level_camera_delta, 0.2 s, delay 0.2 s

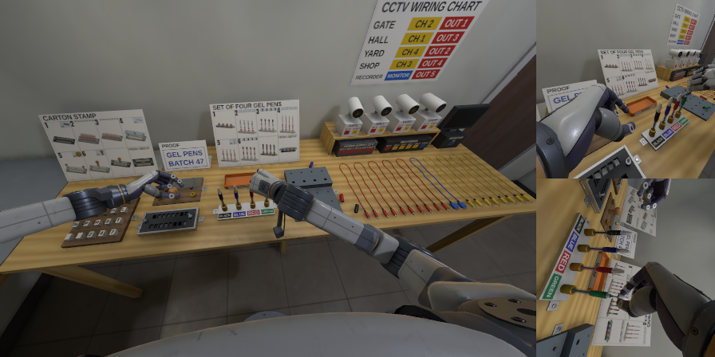R -10 492 409, 14 65 75, -96 -10 26, 1, tips 15 33 125, 16 55 126, 7 43 71, -10 41 63, -21 39 58. L -305 480 372, 72 68 12, -13 30 -94, 10, tips 15 -29 124, 15 -64 125, 7 -44 74, -10 -40 66, -21 -39 60. Base. Head -7 49. Camera 655, 0 75 66, 100 0 0

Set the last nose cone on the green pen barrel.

R500517500500500500499t500504500i500496499m500500500r500500500l500500500 L500500500500500500501t500500500i500500500m500500499l500500500 B500500500
